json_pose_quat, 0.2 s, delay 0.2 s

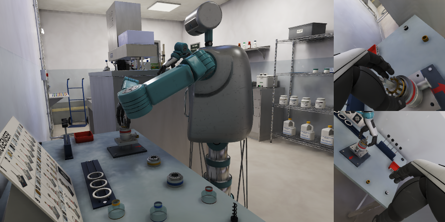R 332 -228 348, 0 0 -100, 70 71 0, 96, tips 15 -12 123, 21 106 124, 4 106 125. L 444 158 142, 0 1 -100, -83 55 0, 52, tips 15 -14 124, 24 -80 125, 6 -80 125. Base. Camera -109 1109 393, 32 -93 -18, -95 -32 -3
{"right": {"position": [0.332, -0.228, 0.348], "rotation": [0.001, -0.379, -0.925, 0.001], "gripper": 0.096, "thumb": [0.015, -0.012, 0.123], "index": [0.021, 0.106, 0.124], "middle": [0.004, 0.106, 0.125]}, "left": {"position": [0.444, 0.158, 0.142], "rotation": [0.002, -0.472, 0.882, 0.002], "gripper": 0.052, "thumb": [0.015, -0.014, 0.124], "index": [0.024, -0.080, 0.125], "middle": [0.006, -0.080, 0.125]}, "base": [0.000, 0.000, 0.000]}

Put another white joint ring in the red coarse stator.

{"left": {"position": [0.444, 0.158, 0.178], "thumb": [0.015, -0.013, 0.124]}}
